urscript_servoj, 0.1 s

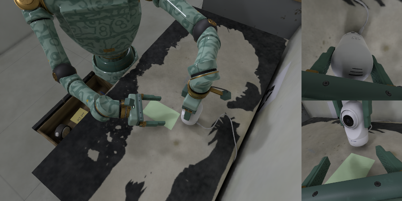R joints 64 -7 -37 64 -119 66 -77, 614 182 822, 7 95 -30, 100 -7 1, 98. L joints 89 36 -53 74 122 -141 -47, 643 296 845, 0 -1 -100, 76 -65 0, 70. Torso joints 159. Camera 940 111 1464, -51 6 -86, 18 98 -4
servoj([1.1126, -0.1299, -0.6529, 1.1091, -2.0685, 1.1592, -1.3505]) # right
rq_move(29) # right
servoj([1.5594, 0.6250, -0.9165, 1.2829, 2.1359, -2.4689, -0.8181]) # left
rq_move(94) # left
set_torso([0.159])

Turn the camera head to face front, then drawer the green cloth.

servoj([1.1125, -0.1287, -0.6520, 1.1113, -2.0652, 1.1632, -1.3531]) # right
servoj([1.5712, 0.6018, -0.8590, 1.1336, 2.0440, -2.4597, -1.0019]) # left
rq_move(117) # left
